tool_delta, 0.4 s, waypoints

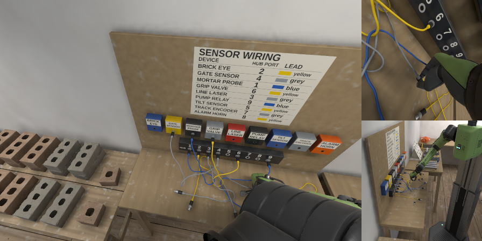R 365 802 313, 29 94 -16, 16 12 98, 2, tips 14 35 125, 16 60 127, 7 45 62, -10 43 56. Base. Head -34 46. Camera 1675, 0 72 70, 100 0 0

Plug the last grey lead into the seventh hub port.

R500500500500500500498t502520493i503479492m500499501r500500500 B500500500
